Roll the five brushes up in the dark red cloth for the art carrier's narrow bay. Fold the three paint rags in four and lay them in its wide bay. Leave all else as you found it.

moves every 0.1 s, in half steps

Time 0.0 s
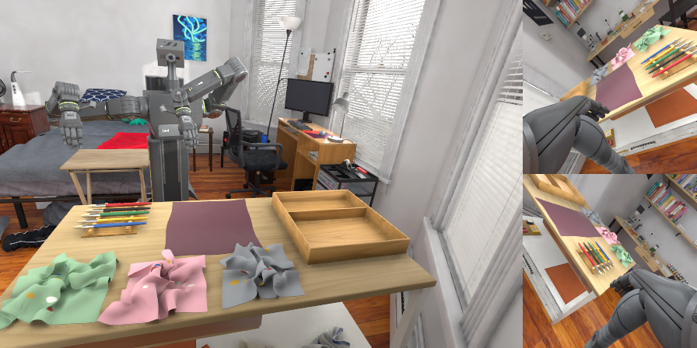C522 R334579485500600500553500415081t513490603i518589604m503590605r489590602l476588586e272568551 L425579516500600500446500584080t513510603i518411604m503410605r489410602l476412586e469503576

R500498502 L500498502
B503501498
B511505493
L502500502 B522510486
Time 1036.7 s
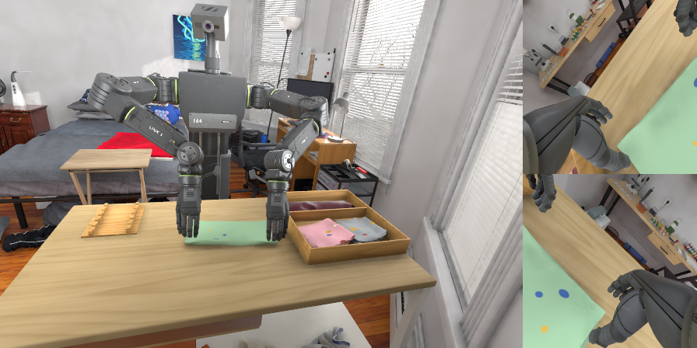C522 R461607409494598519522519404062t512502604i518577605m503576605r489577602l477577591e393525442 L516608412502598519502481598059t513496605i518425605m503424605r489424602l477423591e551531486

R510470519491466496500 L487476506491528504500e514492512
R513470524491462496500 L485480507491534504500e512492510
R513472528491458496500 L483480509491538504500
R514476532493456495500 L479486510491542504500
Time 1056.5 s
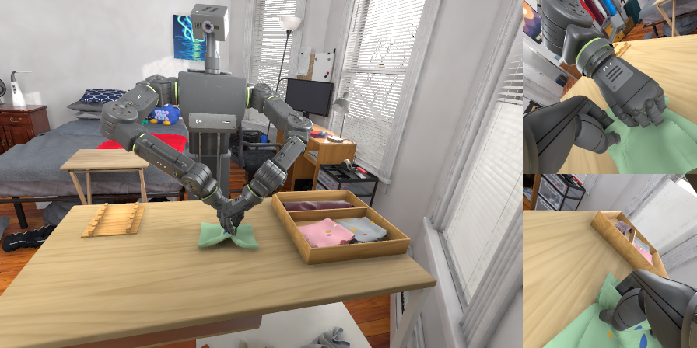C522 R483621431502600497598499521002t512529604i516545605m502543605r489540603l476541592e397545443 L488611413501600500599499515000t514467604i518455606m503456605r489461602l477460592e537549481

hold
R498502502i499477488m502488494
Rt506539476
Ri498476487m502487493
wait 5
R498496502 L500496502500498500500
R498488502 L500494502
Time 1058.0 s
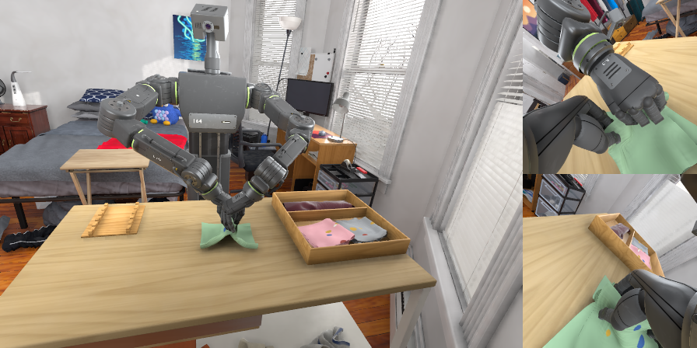C522 R483617430501600497598500522002t514530604i518545606m503543606r489540603l477541592e396542443 L488608413501600499598499518000t514468604i518455606m503456606r489461602l477460592e539548481

R498462502 L500466502496494499500
R498458502 L500462502498494500500
R498456502500498500500 L500458502498494500500
R499452504e493472497 L498454502498494500500
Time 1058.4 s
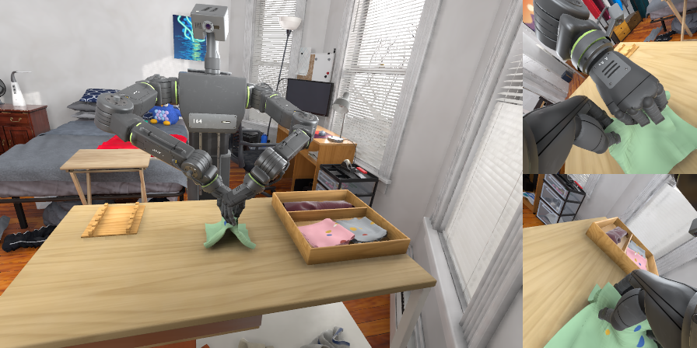C522 R483610430501600497597500523002t514530604i518545606m503543606r489540603l477541592e394539442 L488602413501600497598500521000t514468604i518455606m503456606r489461602l477460592e542545482

R498452502e495472497 L500454500
R498454502500498500500e499468496 L500454500498496498500
R500456502e496478499 L500458502
R500456502500498500500e496480499 L498458502500496500500
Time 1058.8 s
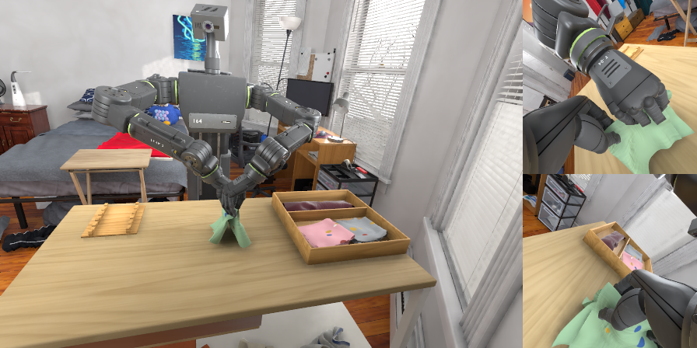C522 R483603430501600497597500524002t514530604i518545606m503543606r489540603l477541592e393533442 L488595412502600496597499523000t514468604i518455606m503456606r489461602l477460592e544541482

R501458504500498500500 L500458502500496500500
R499460504 L498460502500496500500
R498466502500498500500 L500466502
R498474502 L500476502500498500500
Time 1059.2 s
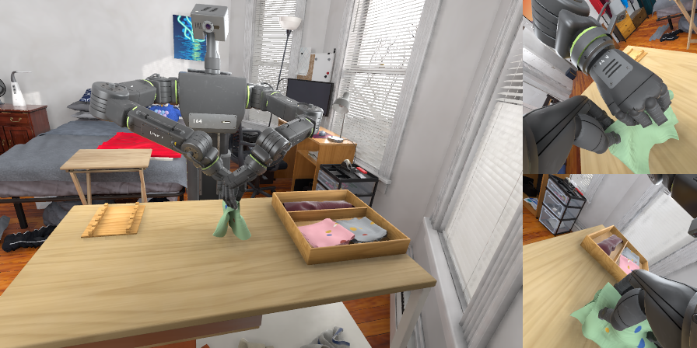C522 R483597431501600497597500525002t514530604i518545606m503543606r489540603l476541592e392530442 L488589412502600496597499525000t514468604i518455606m503456606r489461602l477460592e545537483

R498484502 L498484502
L498492502
hold
hold
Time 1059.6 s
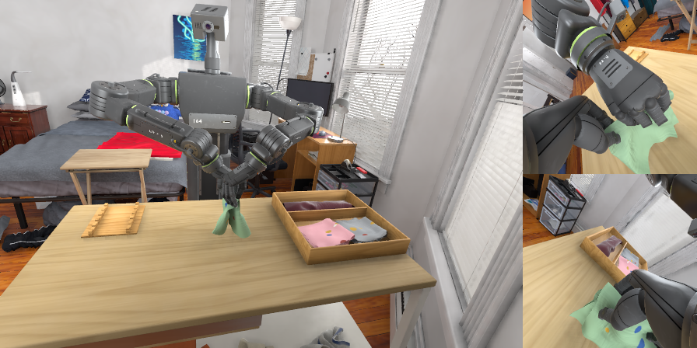C522 R483595431501600497597500526002t514530604i518545606m503543606r489540603l476541592e392530442 L488588412501600497597499526000t514468604i518455606m503456606r489461602l477460592e545537483

hold
hold
hold
hold
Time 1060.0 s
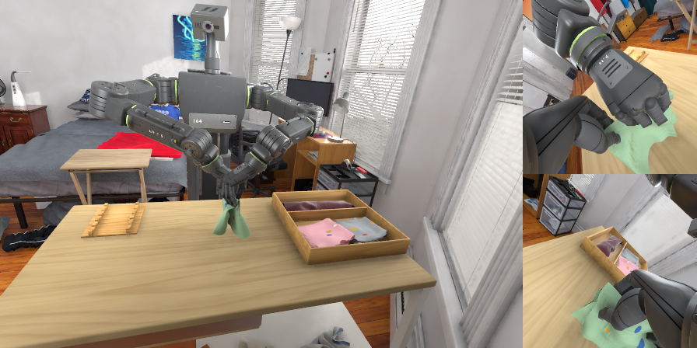C522 R483595431501600497597500526002t514530604i518545606m503543606r489540603l476541592e392530442 L488588412501600497597499526000t514468604i518455606m503456606r489461602l477460592e545537483

hold
hold
hold
hold
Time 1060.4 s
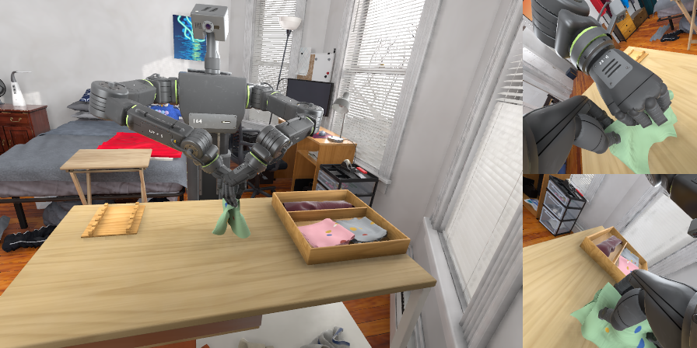C522 R483596431501600497597500526002t514530604i518545606m503543606r489540603l476541592e392530442 L488588412501600497597499526000t514468604i518455606m503456606r489461602l477460592e545537483

L500498502
hold
R502500498 L502500498
R502502491 L502502491498500498500
R505506481 L505506483496500499500e483498487
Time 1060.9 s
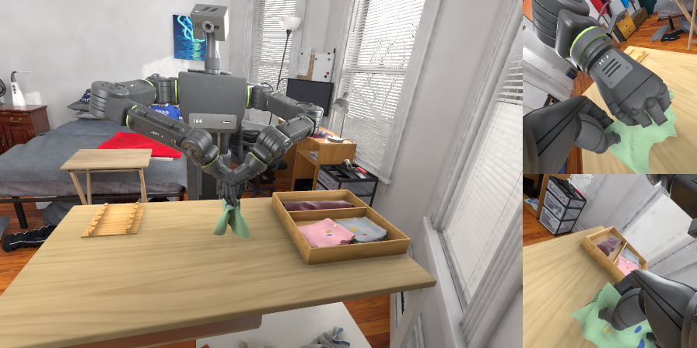C522 R483596430501600497597500526002t514530604i518545606m503543606r489540603l476541592e392530442 L488588412502600496597499526000t514468604i518455606m503456606r489461602l477460592e545537482

R505510473 L507510474
R507512470 L509512470494498499500
R507514470 L508512468
R508514468 L508514468493500497500
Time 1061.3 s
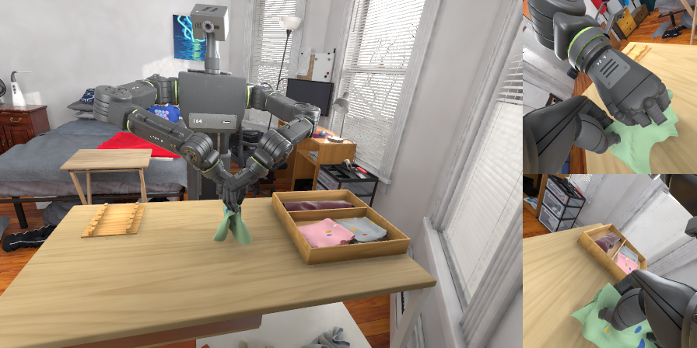C522 R484598425501600497597500526002t514530604i518545606m503543606r489540603l477541592e395533442 L490590407502600494597500526000t514468604i518455606m503456606r489461602l477460592e542537481

R508514468 L510516468493500497500
R508516466 L508518468
R508516468 L508518468494500499500
R507514474498500500500 L507514472496500499500
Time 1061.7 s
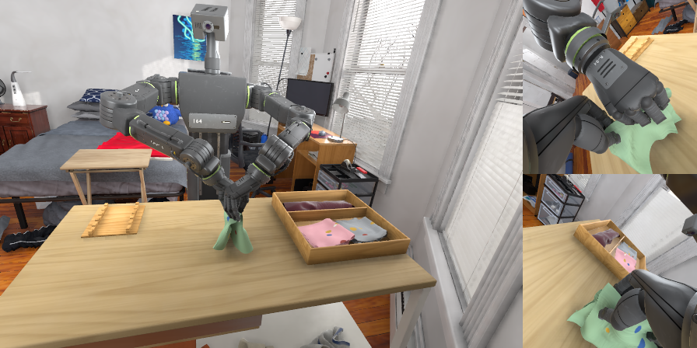C522 R486601419501600498597500526002t514530604i518545606m503543606r489540603l476541592e399537442 L491593401503600491597500526000t514468604i518455606m503456606r489461602l477460592e537539478

R507510480 L507510480496500499500
R502506489 L504506489
hold
hold
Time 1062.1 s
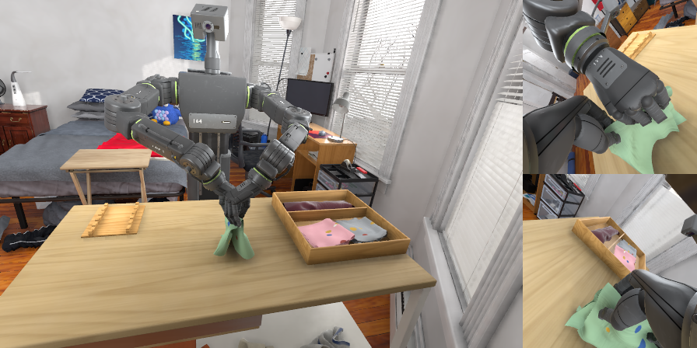C522 R487602416501600497597500526002t514530604i518545606m503543606r489540603l476541592e401538442 L492595398503599490597500526000t514468604i518455606m503456606r489461602l477460592e534540477

hold
hold
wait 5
B500506500
R498498502 B500518500
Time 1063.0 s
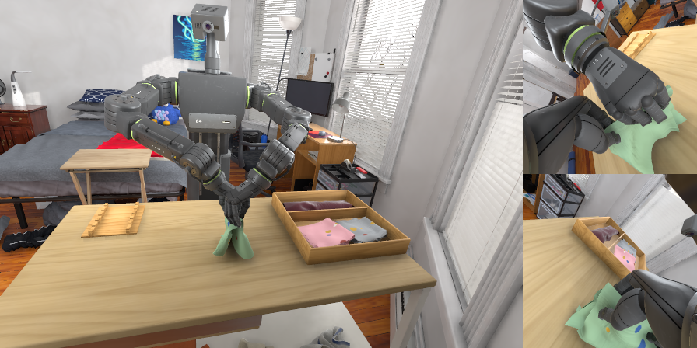C522 R487602416501600497597500526002t514530604i518545606m503543606r489540603l476541592e401538442 L492595398503599490597499526000t514468604i518455606m503456606r489461602l477460592e534540477

B500532500
B500545500
B500554500
B500561500
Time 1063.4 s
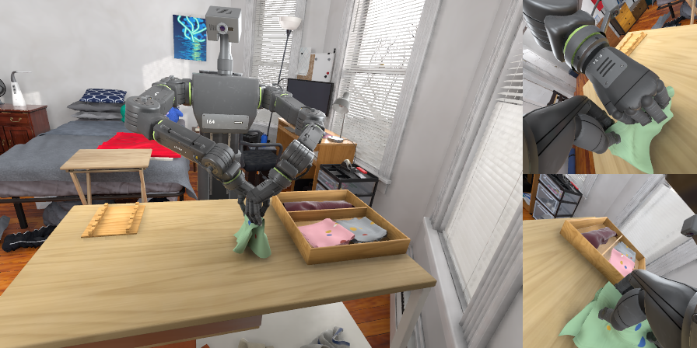C522 R503602421501600497597500526002t514530604i518545606m503543606r489540603l476541592e418538447 L509595402503599490597500526000t514468604i518455606m503456606r489461602l477460592e550541481

B500564500
L496498503 B500564500
B500559500
B500551500
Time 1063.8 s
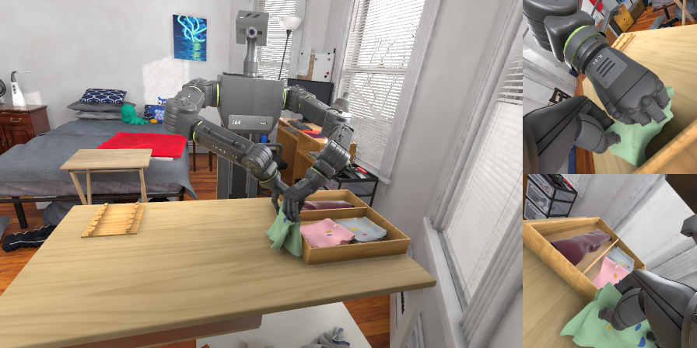C522 R528602427500600497597500526002t514530604i518545606m503543606r489540603l476541592e442538453 L534595409503599490597500526000t514468604i518455606m503456606r489461602l477460592e575540488

B500541500
B500529500
B500515500
hold
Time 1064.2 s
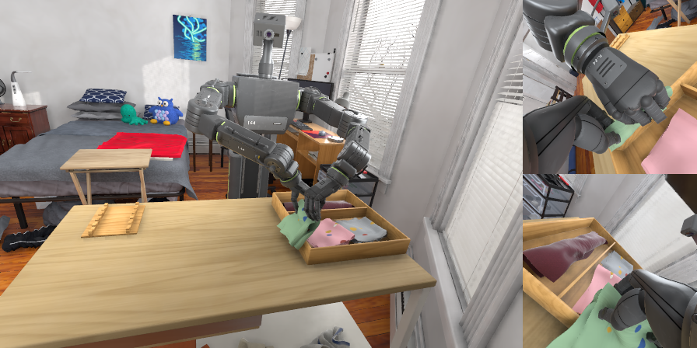C522 R541602431500600497597501526002t514530604i518545606m503543606r489540603l476541592e454538457 L547595412503599489597500526000t514468604i518455606m503456606r489461602l477460592e587540491

hold
hold
hold
hold
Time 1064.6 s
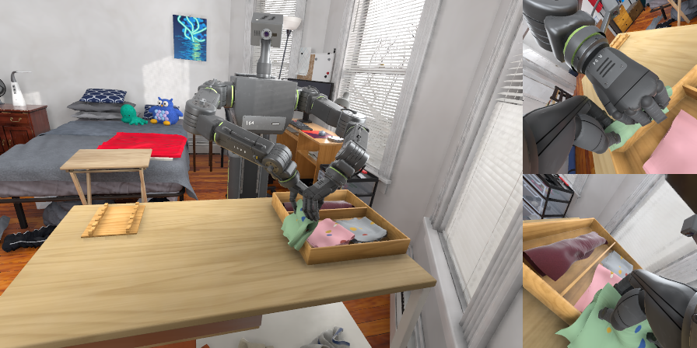C522 R540602430501600497597500526002t514530604i518545606m503543606r489540603l476541592e454538456 L545595412503599490597499526000t514468604i518455606m503456606r489461602l477460592e587540491

hold
hold
hold
hold
